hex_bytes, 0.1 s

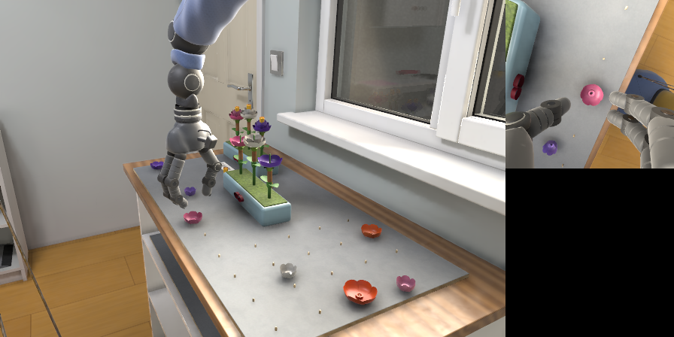R -142 383 864, 0 100 0, -72 1 -69, 56, tips 0 -40 177, 15 38 178, -15 38 178. Base. Camera 469, 0 35 94, 100 0 0

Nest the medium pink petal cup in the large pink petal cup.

7F980580F800800800A22800800800800800800800800800800800800
